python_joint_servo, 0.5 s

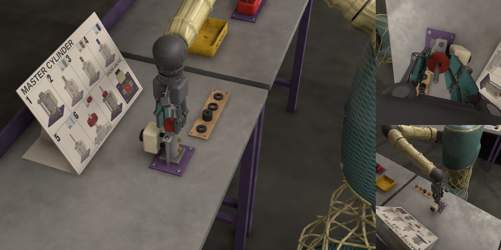R joints 116 16 69 103 112 73 1, 655 115 148, 0 0 -100, 98 -20 0, 41. Torso joints 609. Base. Camera 298 1273 1227, 19 -72 -67, -97 -26 0
arm.servo_j([2.020, 0.282, 1.213, 1.801, 1.953, 1.274, 0.013])
arm.gripper.move(0.041)
torso.move(0.609)
base.move(0.000, 0.000, 0.000)

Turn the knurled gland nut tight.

arm.servo_j([2.133, 0.231, 1.078, 1.799, 2.070, 1.159, 1.028])
arm.gripper.move(0.031)
